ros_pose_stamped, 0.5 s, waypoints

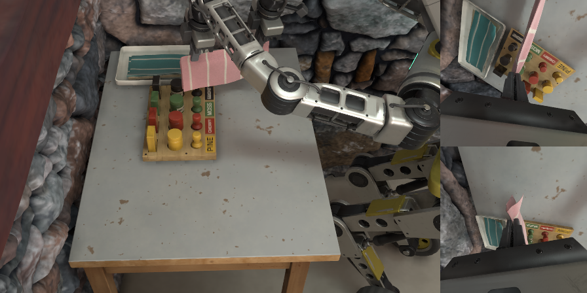R 500 100 206, 24 -10 -97, -72 65 -25, 2. L 623 231 205, 26 -9 -96, -73 64 -26, 2. Base. Camera 13 1103 1004, 35 -58 -74, -86 -52 0
right_pose: {position: {x: 0.5002, y: 0.1004, z: 0.2059}, orientation: {x: -0.409, y: 0.903, z: -0.098, w: 0.088}}
right_gripper: {position: 0.0023}
left_pose: {position: {x: 0.6227, y: 0.2313, z: 0.2053}, orientation: {x: -0.414, y: 0.899, z: -0.095, w: 0.102}}
left_gripper: {position: 0.0024}
base: {forward: 0.0000, left: 0.0000, turn_left: 0.000}

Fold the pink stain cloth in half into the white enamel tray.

right_pose: {position: {x: 0.5403, y: 0.0822, z: 0.2038}, orientation: {x: -0.362, y: 0.902, z: -0.186, w: 0.146}}
right_gripper: {position: 0.0005}
left_pose: {position: {x: 0.6762, y: 0.1990, z: 0.2032}, orientation: {x: -0.369, y: 0.896, z: -0.180, w: 0.170}}
left_gripper: {position: 0.0043}
